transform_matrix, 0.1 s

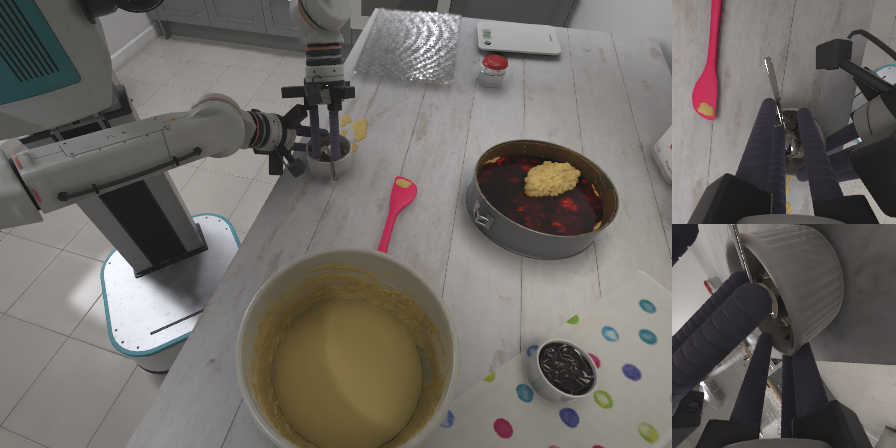R 294 468 37, -21 80 -57, 58 -37 -72, 26. L 378 457 66, 41 -19 -89, -41 -91 0, 31. Camera 881 226 551, -56 26 -79, 46 89 -3
right matrix: 0.785 0.584 -0.205 0.294 0.482 -0.369 0.795 0.468 0.389 -0.723 -0.571 0.037; gripper: 0.026
left matrix: 0.811 -0.415 0.413 0.378 -0.370 -0.910 -0.188 0.457 0.454 0.000 -0.891 0.066; gripper: 0.031

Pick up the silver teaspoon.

right matrix: 0.786 0.584 -0.204 0.295 0.481 -0.369 0.796 0.468 0.390 -0.723 -0.570 0.037; gripper: 0.009
left matrix: 0.818 -0.415 0.398 0.378 -0.372 -0.910 -0.183 0.457 0.438 0.002 -0.899 0.072; gripper: 0.034
